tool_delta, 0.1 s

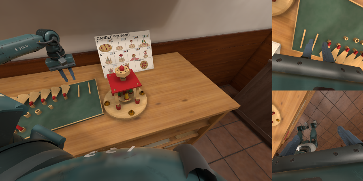R 402 20 138, 0 100 0, 92 0 -39, 110. L -357 380 460, 2 100 -5, -88 -1 -48, 26. Base. Head 23 46. Camera 555, 0 72 70, 100 0 0

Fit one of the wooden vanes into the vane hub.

R500500500 L474538545500500506500 E499500
